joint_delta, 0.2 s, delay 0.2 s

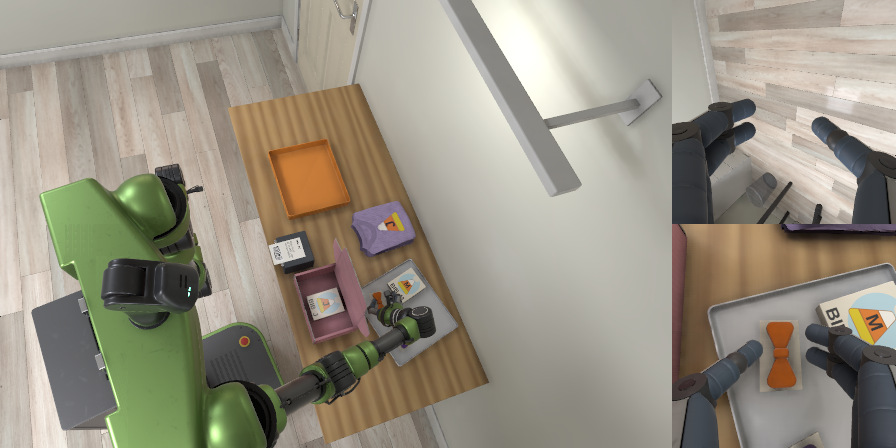R joints -3 33 47 36 -107 -2, 631 -50 859, 22 57 -79, 97 -15 17, 38, tips 0 -28 145, 12 27 146, -12 27 146. L joints 81 -7 111 0 -108 -3, 149 617 876, 11 56 -82, -17 -80 -57, 50, tips 0 34 145, 12 -33 147, -12 -33 147. Torso joints 692. Base. Camera 149 -254 2368, 28 32 -91, 89 -45 12

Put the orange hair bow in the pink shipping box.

R498520432493541473499t500500501i500500500m500500500 L500500500500500500501t500500500i500500500m500500500 B500500500
